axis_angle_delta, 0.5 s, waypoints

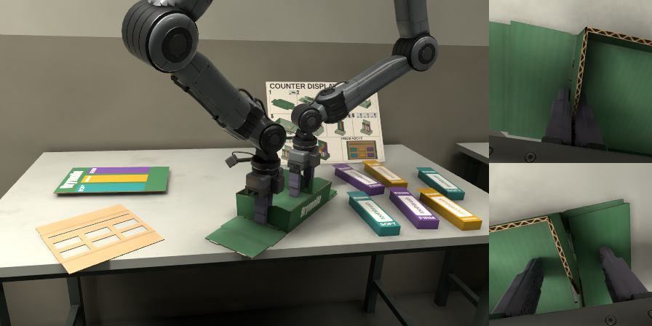R 142 -76 18, 0 -2 -100, 8 -100 2, 70. L 111 147 21, 0 0 -100, 10 -100 0, 7. Base. Camera -410 855 481, 60 -72 -34, -76 -65 3

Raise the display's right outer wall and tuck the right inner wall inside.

right position: 0.0 0.0 0.5; rotation: 1.00 -0.09 0.00 1.1; gripper: 4.0
left position: 0.2 0.3 -1.2; rotation: -0.98 0.18 -0.11 0.3; gripper: 0.5
base: 0.0 0.0 0.0
